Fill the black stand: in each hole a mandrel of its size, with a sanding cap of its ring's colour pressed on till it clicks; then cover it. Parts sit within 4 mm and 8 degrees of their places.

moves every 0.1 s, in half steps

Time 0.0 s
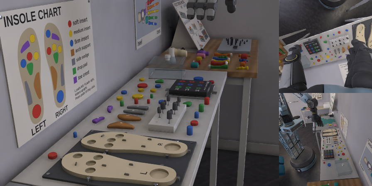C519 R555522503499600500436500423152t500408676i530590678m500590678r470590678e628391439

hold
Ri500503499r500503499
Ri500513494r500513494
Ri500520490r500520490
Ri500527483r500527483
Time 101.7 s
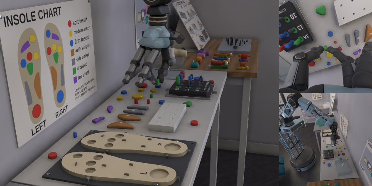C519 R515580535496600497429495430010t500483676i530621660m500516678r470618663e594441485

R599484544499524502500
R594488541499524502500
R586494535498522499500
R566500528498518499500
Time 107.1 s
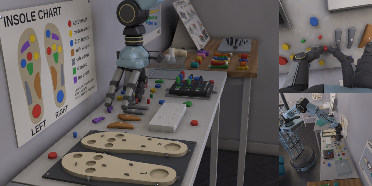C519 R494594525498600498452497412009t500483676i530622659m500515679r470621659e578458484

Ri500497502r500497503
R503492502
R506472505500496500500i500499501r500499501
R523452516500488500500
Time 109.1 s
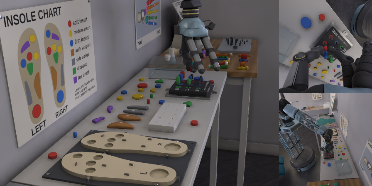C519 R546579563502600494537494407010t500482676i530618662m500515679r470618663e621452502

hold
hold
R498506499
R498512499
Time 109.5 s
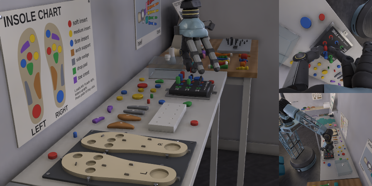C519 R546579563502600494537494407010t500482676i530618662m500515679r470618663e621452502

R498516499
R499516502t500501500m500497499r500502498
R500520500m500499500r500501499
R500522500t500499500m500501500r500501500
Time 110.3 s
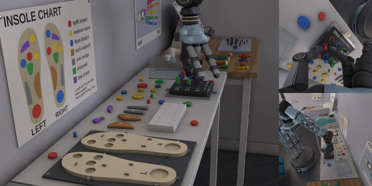C519 R546585563502600494537494407013t500480676i530618662m500517679r470618663e620455504

Ri500501499m500504500r500501500
Ri500503497m500502500r500504497
R500494500i500505496r500505496
R500484500i500505496m500500499r500504496
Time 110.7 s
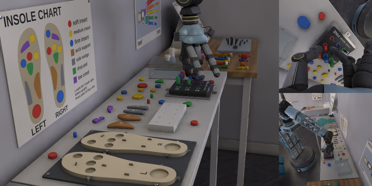C519 R546584563502600494537494407018t500478676i530623659m500520679r470622659e620455504

R500476500r500503497
R500474500r500503497
R500482500i500501499
R500490500
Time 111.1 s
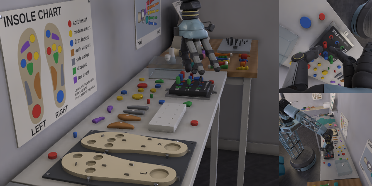C519 R546580563502600494537494407018t500478676i530623658m500520678r470621660e620453502

Rr500505496
hold
Rr500503497
hold
Rt500490504m500510504
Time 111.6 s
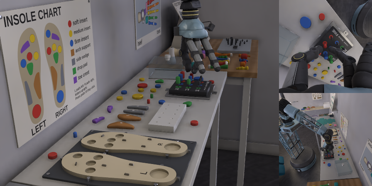C519 R546580563502600494537494407018t500478676i530623658m500520678r470625657e620452502

Rt500470507m500533507
Rt500444504m500555503
Rt500443498m500557496
Rt500455493m500540493
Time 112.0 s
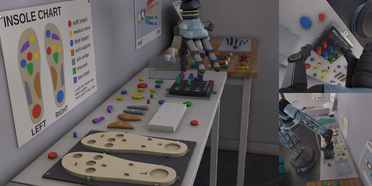C519 R546580563502600494537494407116t500432683i530623658m500571684r470625657e620452502

hold
hold
Rm500502499
Rt500500499m500499500
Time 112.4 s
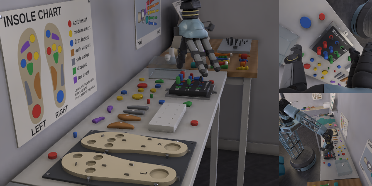C519 R546580563502600494537494407152t500408677i530623658m500591678r470625657e620452502

R496500495t500504499m500495500
R489500487500502500500t500507499m500492500
R481500479499504502500t500509499m500490499
R474502471499504502500t500510499m500490499
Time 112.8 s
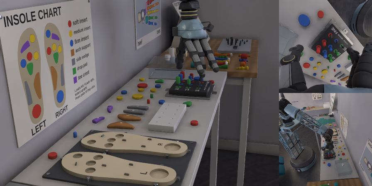C519 R544580561502600494536494407142t500416676i530623658m500581679r470625657e619452502

R468502465499504502500t500509500m500490500
R462502460499506502500t500507500m500490500
R459502458499508502500t500506500m500489500
R458502455499508502500t500506500m500489500
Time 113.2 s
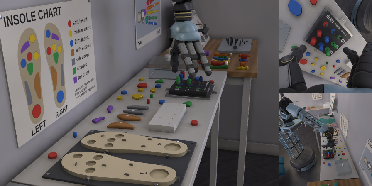C519 R537580553501600493532493405119t500425676i530623658m500568678r470625657e616450500

R457502454499506502500t500507499m500489500
R457500454499506502500t500508499m500489500
R457502454499506502500t500508499m500489500e480496490
R457502454499508502500t500508500m500489500
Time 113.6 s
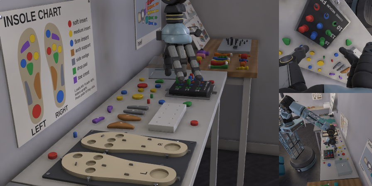C519 R528581544499600493527493404097t500434676i530623658m500555678r470625657e610449497

R459504454499508502500t500509500m500489495
R457502454499506502500t500509500m500488490
R457502454499506502500t500510500m500489486
R457502454499506502500t500509500m500490487
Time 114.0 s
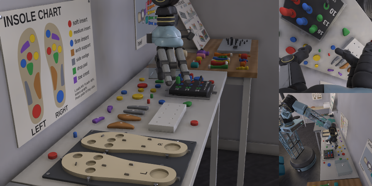C519 R519581535498600492522493403072t500444676i530623658m500539668r470625657e605448495

R458504452499508502500t500509498m500491492
R457504454499508502500t500510492m500490496
R458504455499506504500t500511488m500490499
R458502455499506504500t500511485m500490500
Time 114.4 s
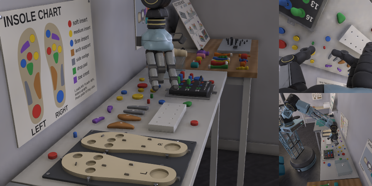C519 R510582525496600492517493402047t500457669i530623658m500527660r470625657e599447492

R459502454499506502500t500510489m500495500
R457502454499508502500t500509494m500496500
R457504454499508502500t500507498
R458504455499508502500t500506500
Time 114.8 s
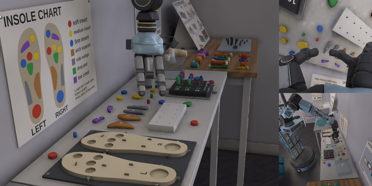C519 R502583516494599491512492401029t500469657i530623658m500520660r470625657e593447488

R457502454499506502500t500505500
R457504454500506503500t500506500
R457504454500506503500t500505500
R458504452499506502500t500505500
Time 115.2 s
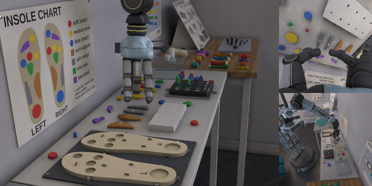C519 R493584507493599492508492401022t500475658i530623658m500520660r470625657e587447484

R457504454499508502500t500500499i500501499m500498499r500499501
R458504455499508502500i500499500r500496503
R458504455500506503500t500502500i500502498m500500501r500501500
R458504452500506503500t500501500i500502498m500499500r500499501
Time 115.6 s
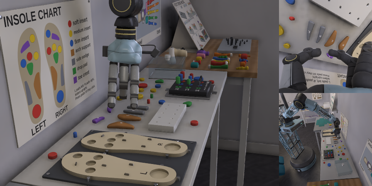C519 R484584498491599491503492400020t500476657i530620661m500519660r470622659e580448480

R458504452500506503500i500502498r500498502
R458504455499508502500t500502501i500505496m500501500r500501499
R458506455499508502500
R458506455499508502500t500501500i500505496
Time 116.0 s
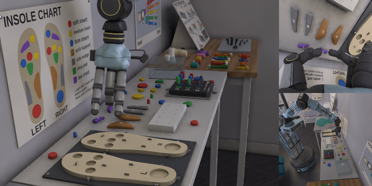C519 R476586488490599492497491400018t500478658i530622659m500519660r470623658e574449475

R457504454500506503500i500503497
R457504454500506503500
R457506454500506503500
R458508455500508503500
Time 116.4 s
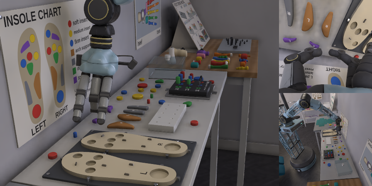C519 R467587479488599492493491401018t500478658i530625657m500520660r470624657e567451470

R460508456500508503500
R461508455499506502500
R463508459499506502500
R467508464
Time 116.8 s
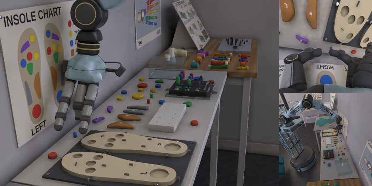C519 R460588471487599492489491401018t500478658i530625657m500520660r470624657e561453464

R472508470500504503500
R479508478500504503500
R486510485
R490508490
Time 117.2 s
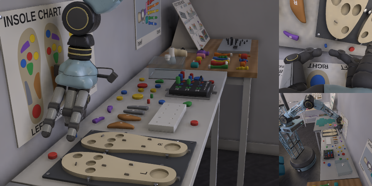C519 R454590465485599493486491401018t500478658i530625657m500520660r470624657e557455461

hold
R498502499
hold
hold
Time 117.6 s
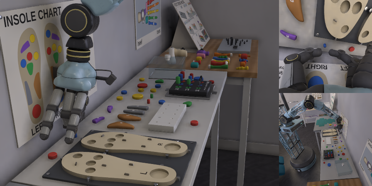C519 R453591465485599493486491401018t500478658i530625657m500520660r470624657e557456461

R501510498
R500520497t500502500m500498500
R500528497t500505500m500495500
R498526499
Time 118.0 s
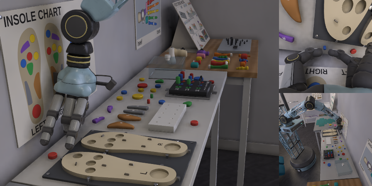C519 R453595464485599493486491401013t500481658i530625657m500517660r470624657e556458461

R500518500t500504500m500495500
R500512500t500504500m500495500
Rm500495500
Rt500504500m500495500
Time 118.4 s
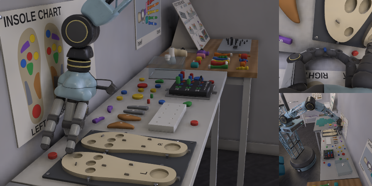C519 R453597464485599493486491401005t500484658i530625657m500512660r470624657e555460461

Rt500500499i500499501m500498499r500499501
Ri500495504r500496504
Ri500494506r500495504
Ri500494505m500499499r500494505
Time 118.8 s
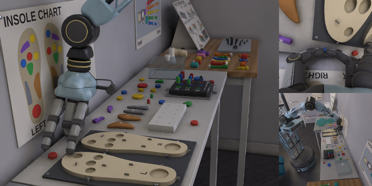C519 R453597464485599493486491401005t500483657i530621661m500511660r470620661e555460461

Ri500495504r500495504
hold
hold
R500498500t500501500i500497502m500498500r500498501
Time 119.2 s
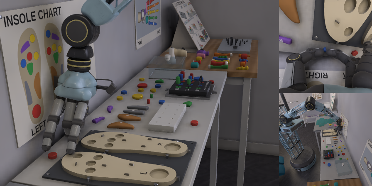C519 R453597464485599492486490401005t500484657i530619662m500511660r470617664e555460461

R500496500
Ri500497502
Rt500501500m500499499
hold
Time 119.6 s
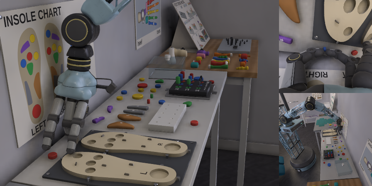C519 R453597464485599492486490401003t500484658i530616663m500510660r470615664e555459461

hold
R500498500
R502494501
R506482505500502500500
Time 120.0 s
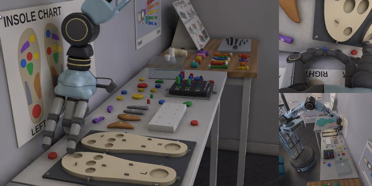C519 R453596464485599493486490401003t500484658i530616664m500510659r470615664e555459461

R513468512
R535460533500506500500
R559460555502510501500m500499500
R580468570500512500500
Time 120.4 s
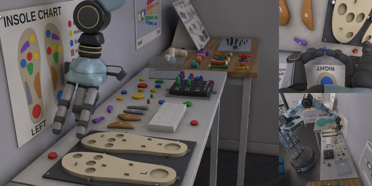C519 R462589472484599494481491402003t500484658i530616664m500510660r470615664e561451463

R585472573500512500500
R586480576501512498500t500501500
R587482577501514498500
R587484577501514498500
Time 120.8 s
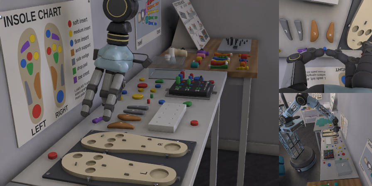C519 R479584487484599496472492404003t500484658i530616664m500510660r470615664e574442470

R589486579501514498500t500502499
R587488577501512498500
R587488577500512500500m500498499
R588490576500514500500
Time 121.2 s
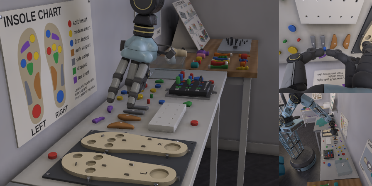C519 R497582503483599498463492407003t500485658i530616664m500510660r470615664e586436476

R587490577501514498500
R587492575500514497500
R586492576500512497500
R589494579501514498500
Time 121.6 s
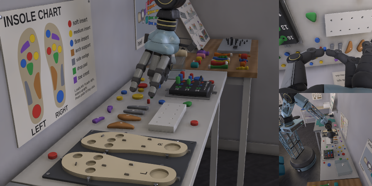C519 R515580519484599500455493411003t500485658i530616664m500510660r470615664e599433481

R587496577501514498500
R587498577501514498500
R587498577501512498500
R587500577501514498500
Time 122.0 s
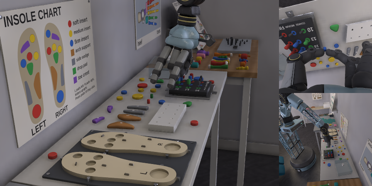C519 R533580534485599502447494416003t500485658i530616664m500510660r470615664e610431486

R586500576503514500500
R582504571503512500500
R574506565501510498500
R554510549500508500500
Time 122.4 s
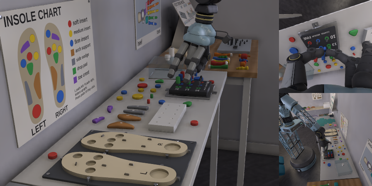C519 R549581549486599504440495420003t500485658i530616664m500510660r470615664e620432490

R537514531500506500500
R518510513
hold
hold
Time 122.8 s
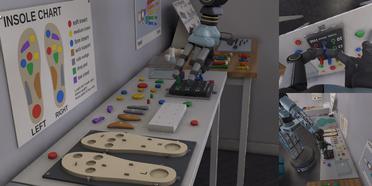C519 R552583551486599504438494422003t500485658i530616664m500510660r470615664e622434492

hold
R500502503
R499508504
R499512504
R499514502t500501499m500499499
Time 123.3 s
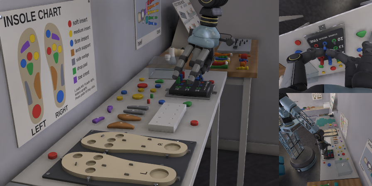C519 R552584552486599504438495422003t500485658i530616664m500510660r470615664e622435493

R500516500t500501500m500499500
R500518497t500499500m500501500
hold
R501504498t500498500m500502500
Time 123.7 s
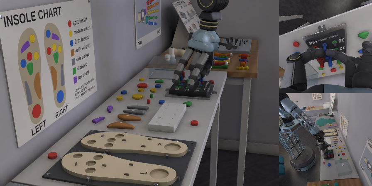C519 R552587552486599504438495422004t500484658i530616664m500511660r470615664e621437494

Rt500495500i500504497m500506500r500505497
Ri500507495m500506500r500507495
Rt500497500i500507494m500505500r500506495
Rt500499500i500505496r500503497
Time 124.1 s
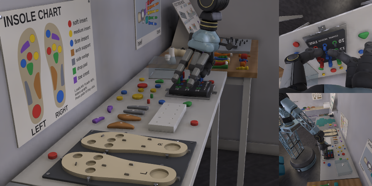C519 R552587552486599504438495422013t500480658i530622660m500517660r470620661e621437494

R496490499r500505496
R490474497500502500500r500505496
R465464490500508497500r500504496
R431466480496516495500
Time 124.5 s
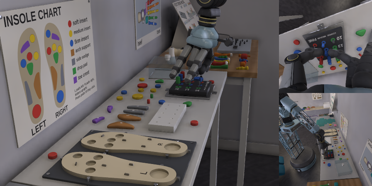C519 R550583551486599505436495423015t500480658i530625657m500518660r470623658e620434492

R399478469493522493500t500499500m500502500r500502498
R384490466491524491500r500505496
R384502466493526493500
R384516466493526493500t500499500r500502498
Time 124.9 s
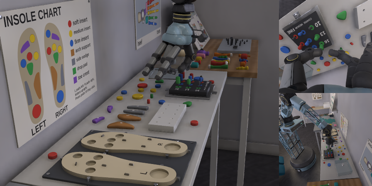C519 R528580545492600501424494435017t500479658i530625657m500519660r470625657e602438487

R393532467493524493500
R409548472494520495500
R435554481497514498500
R465550490498508499500
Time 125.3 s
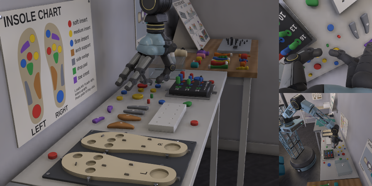C519 R511587539495600497416495446018t500479658i530625657m500520660r470625657e586450485

R486534495
R498518499
hold
hold
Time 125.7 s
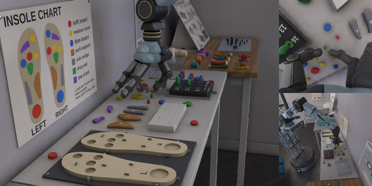C519 R508593538496600497415495448018t500479658i530624657m500520660r470625657e584454486

hold
R498506499
R500512497t500502500m500498500
R500518497t500505500m500495500
